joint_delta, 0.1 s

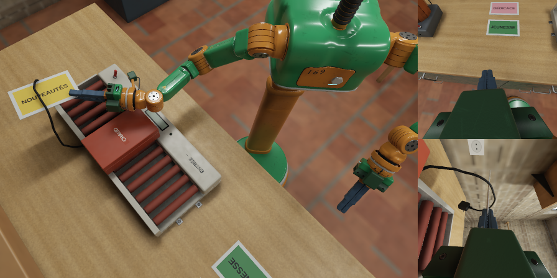R joints -24 41 43 84 -47 -53 6, 181 -698 186, 2 -100 6, -9 6 99, 1. L joints 109 44 -121 118 -122 40 -122, 446 65 130, 54 -37 -76, -57 -82 -1, 0. Torso joints 862. Camera 636 -312 892, -43 1 -90, -5 100 4

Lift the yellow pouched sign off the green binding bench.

R515461485566478424474499 L500501500501499499500505
